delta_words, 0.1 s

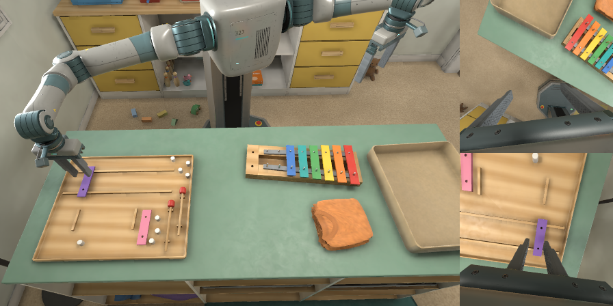R -532 799 476, 2 100 1, -100 2 -1, 38. L 508 631 800, 0 100 0, -79 0 -61, 128. Base. Camera 1658, -1 82 57, 100 1 0

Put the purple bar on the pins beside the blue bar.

R left 12 down 21 near 2 tipleft 1 L right 0 B500500500
